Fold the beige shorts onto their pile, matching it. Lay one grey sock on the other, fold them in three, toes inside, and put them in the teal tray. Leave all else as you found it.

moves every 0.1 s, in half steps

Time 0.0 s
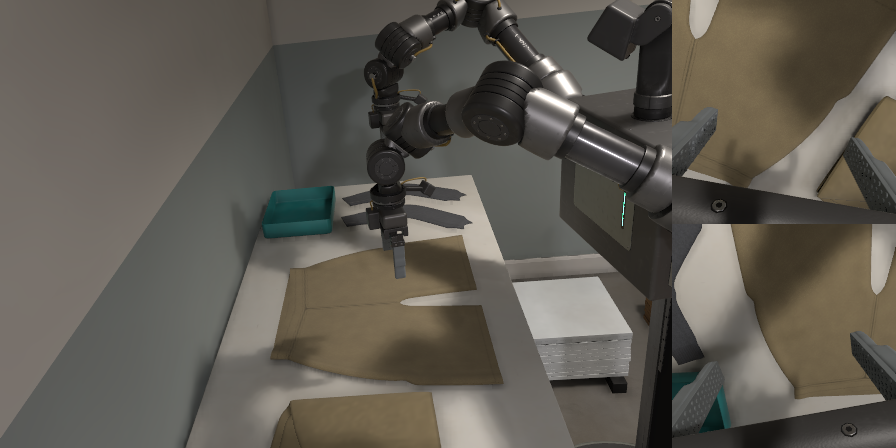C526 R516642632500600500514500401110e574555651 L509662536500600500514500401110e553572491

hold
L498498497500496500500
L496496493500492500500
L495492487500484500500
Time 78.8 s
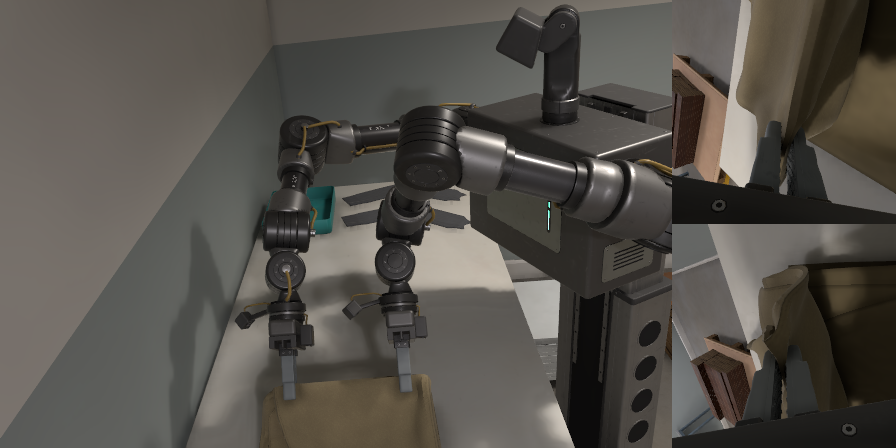C526 R457684465498576436502564576006e468606567 L506684464498576436502564576007e523582477

R501526525504500500500 L502524524504500500500
R499518519e499498505 L501518518504500500500
R501510513503500501500e500496500 L503512512
R501504506 L501506506
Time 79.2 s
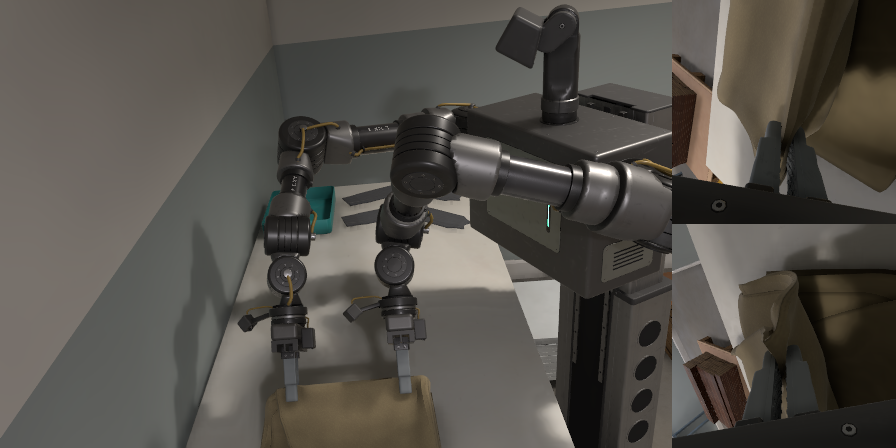C526 R457689470498578438503562578006e467607569 L507689469498578438503562578007e522586479

L502502503
hold
hold
hold
R500504504503500501500 L500504504503500501500
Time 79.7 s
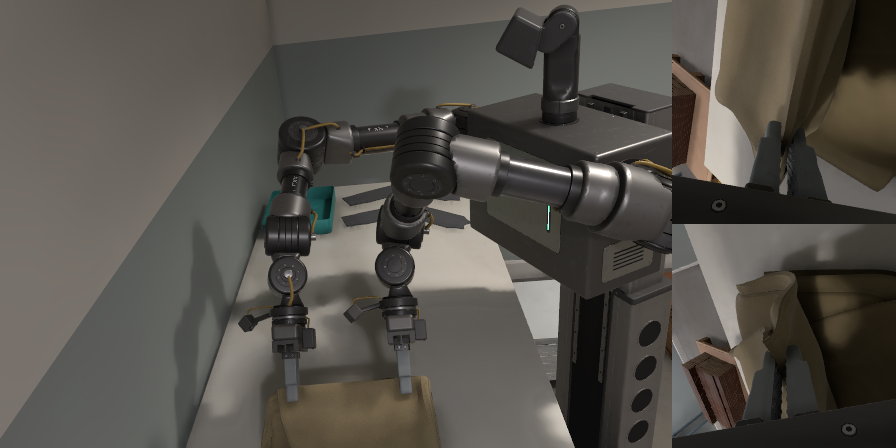C526 R457690471498579438503562578006e467607569 L507689469498578438503562578007e522586479

R502508511504500500500 L502508511
R502512515504500500500 L502514515504500500500
R500516521504500500500 L502516520507500500500
R500518521507500500500 L500518521507498500500
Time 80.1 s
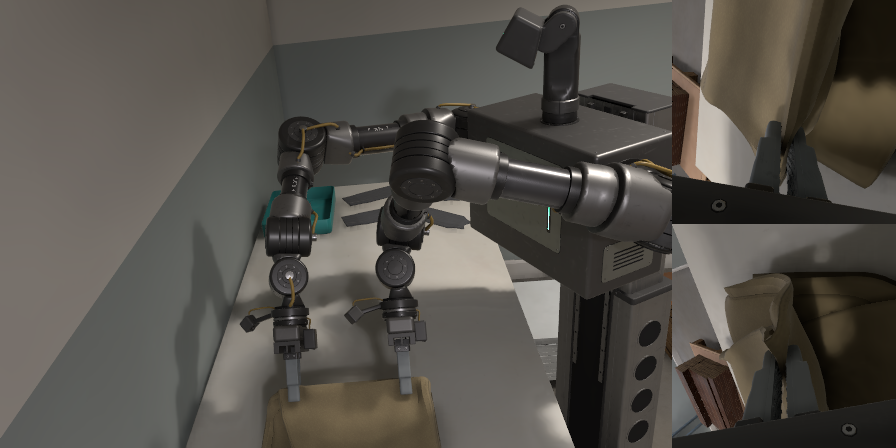C526 R457692473498580440503560580006e467607570 L507692471498580440503560580007e521588479

R500518521507500500500 L500518521507498500500
R502518520506500499500 L502516520507500500500
R502518520506500499500 L502516520
R502516520507500500500 L501518522504500500500
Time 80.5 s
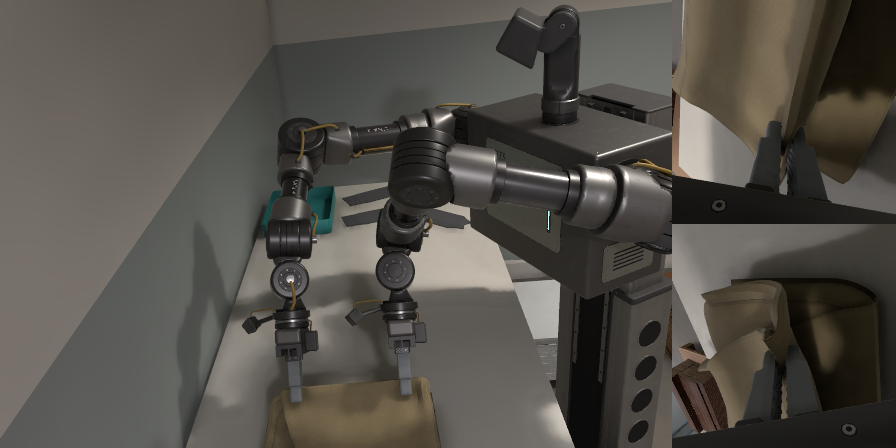C526 R457696478498583445503555583006e467608571 L507696476498583444502556583007e521591480

R501516522507500500500 L501518522507500500500
R500518521 L501516522507500500500e494520485
R501518518504500500500 L502516520507500500500e493524483
R501516518506500499500 L500516516506500499500
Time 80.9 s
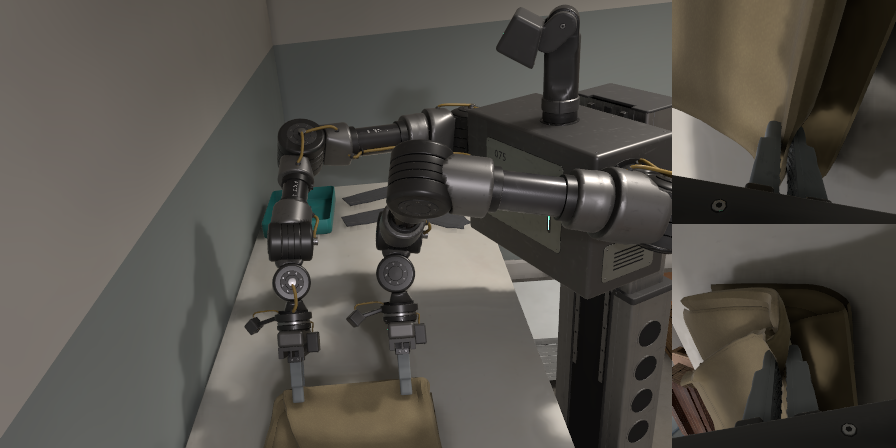C526 R458700482498585448503552585006e466609572 L507700481498586448502552586007e519595478

R501512513506500499500 L501512513504500500500
R501506509 L502506508
hold
L501500502
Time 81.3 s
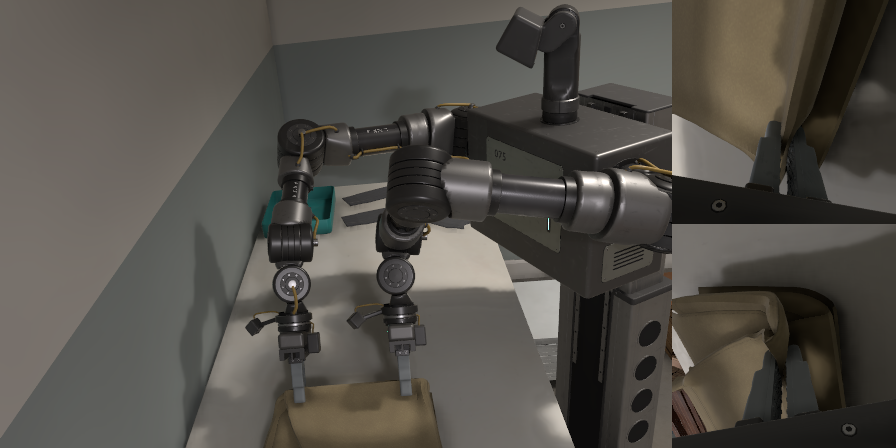C526 R458702484499587450503550587006e466609572 L507702482498586450503550586007e519596479

hold
R500500500501498502509 L500500500503500501508
hold
R500500500500500500500
hold
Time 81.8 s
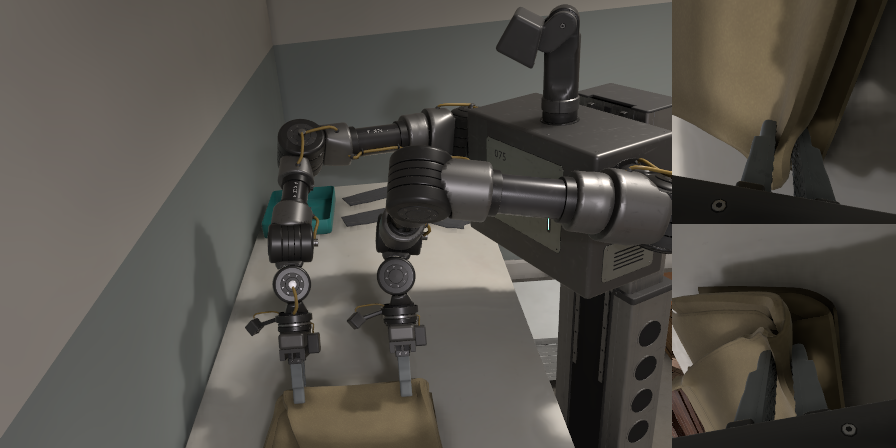C526 R458702484499587450503550587015e466609572 L507702482498587451503549587015e519596478

R501500502500500500509 L500500500500500500509
hold
R500498500500500500509 L500500500500500500509
hold
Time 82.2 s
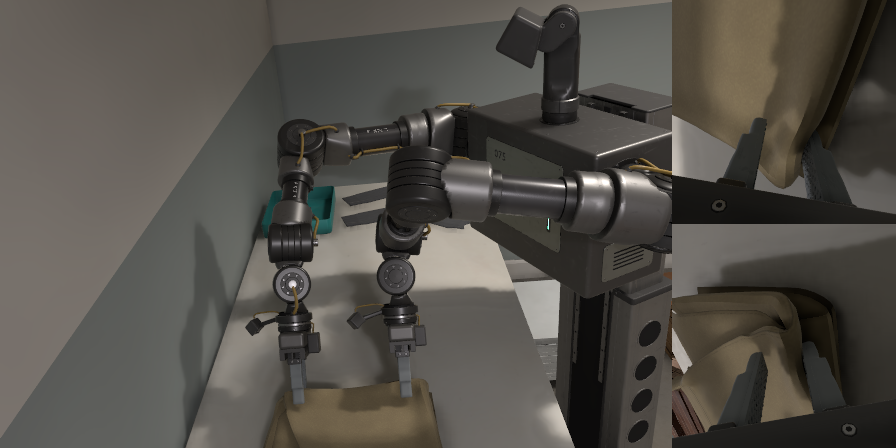C526 R458702484499587450503550587031e466609572 L507702482498587451503549587031e519596478

R500500500500500500507 L500498500500500500507
hold
hold
R500496504503500501500 L501498506502500499500
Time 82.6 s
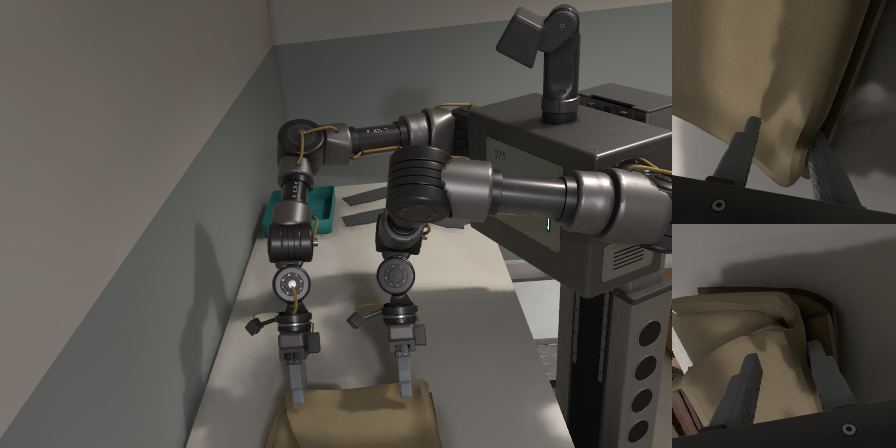C526 R458702484499587450503550587041e466609572 L507702482498587451503549587041e519596478

R502492511504500500504 L503494512504500500504
R500486516507500500500 L500488516506500499500
R500484516507500500500 L500484516506500499500
R501482513507500500500 L501482513507500500500
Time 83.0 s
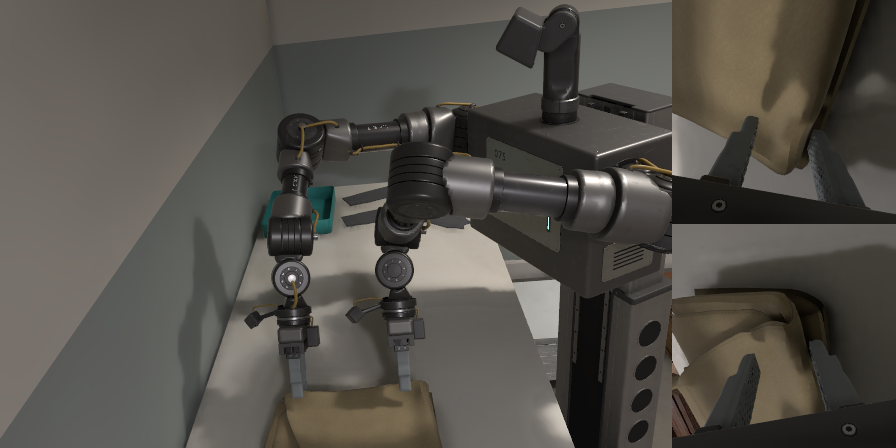C526 R458699487498589454503546589045e466606572 L507699486499589454503546589045e519594477

R501482509507500500500 L502482511509500499500
R500480507509500499500 L500482507509500499500
R500480504509500499500 L500480504507500500500
R500478504507500500500 L501480506507500500500
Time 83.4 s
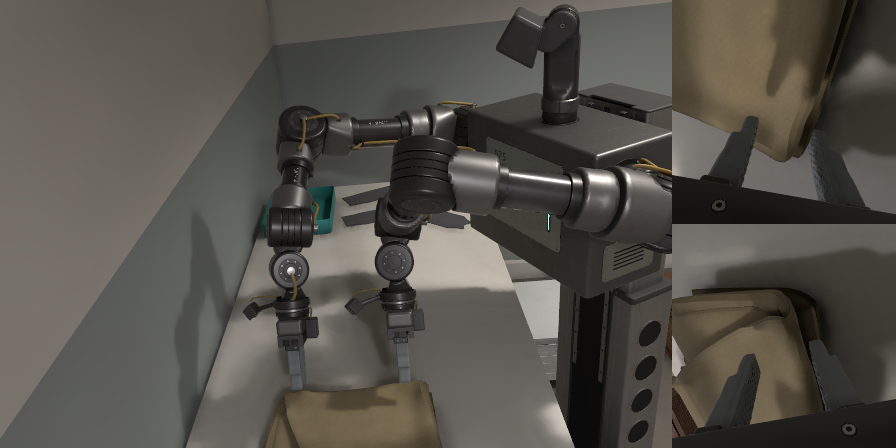C526 R457695489498591459503541591045e467601571 L507695487498591459503541591045e520590473

R500478504507500500500e509472488 L501478506509500499500
R501478506509500499500 L500476504509500499500
R502474503509500499500 L499476503507500500500
R501474502507500500500 L499476503506500499500
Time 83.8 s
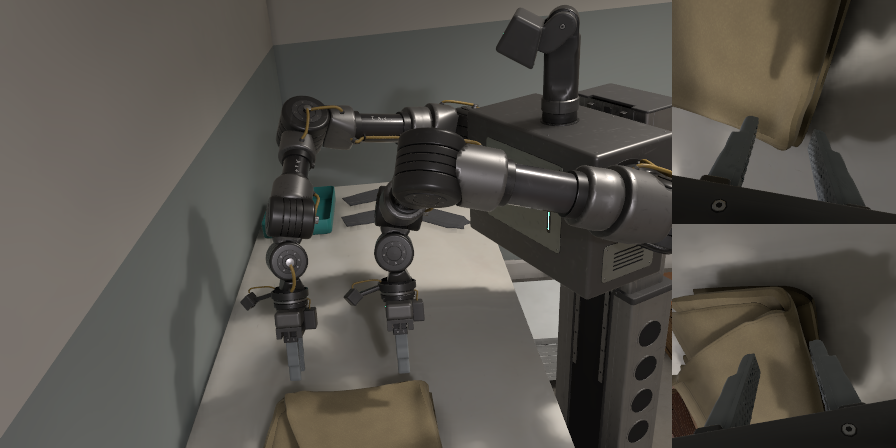C526 R458690490499594465503535594045e469596569 L507691488498594465503535594045e522586469

R499476503507500500500 L500474504506500499500
R499478503506500499500 L502478503507500500500
R501482502506500499500 L501482502
R500490500 L500490500504500500500
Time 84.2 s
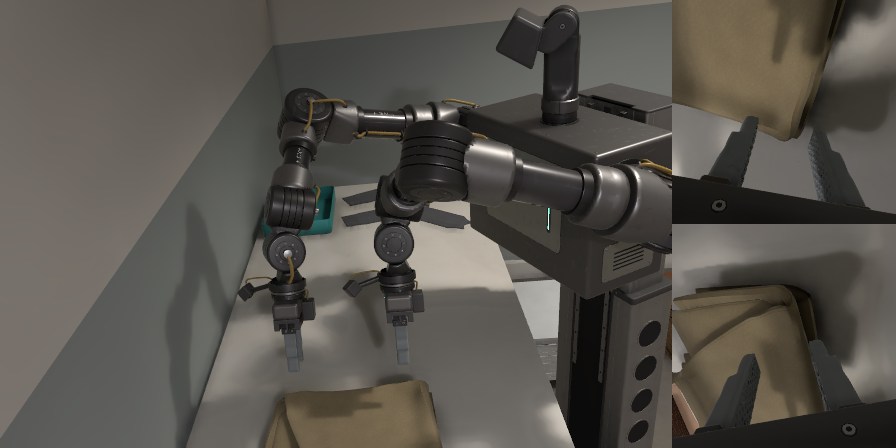C526 R458686490499595469503531595045e471592567 L507686489498595469503531595045e524582465

L500498500502500499500
R500500500
hold
R501498502 L500498500
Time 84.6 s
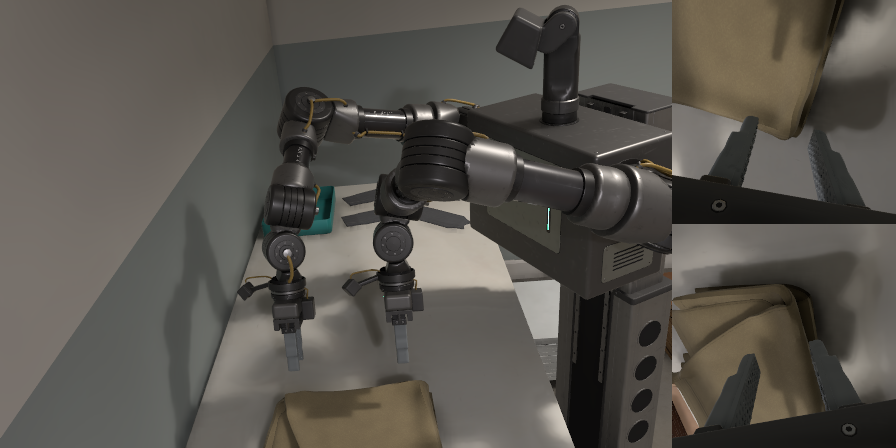C526 R458685490499595470503530595045e471591567 L507685489499595470503530595045e524582464

R502492503502504499500 L500494496502498499500
R502486508503510498500 L500488493504498500500
R504480514505518497500 L499482491507498500500
R506472519508524498503 L499478487507498500503
